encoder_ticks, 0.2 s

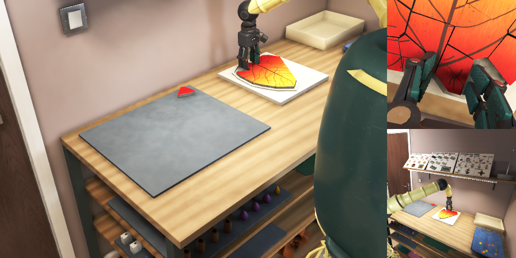R joints 121 38 24 79 -56 -57 21, 851 -488 47, 0 -9 -100, 8 99 -9, 57. Torso joints 595. Base. Camera -217 861 855, 60 -57 -56, -70 -71 -3
3427,2483,2315,2944,1407,1403,2288,57,595,0,0,2048

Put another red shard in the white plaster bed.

3426,2484,2316,2944,1407,1404,2287,63,595,0,0,2048
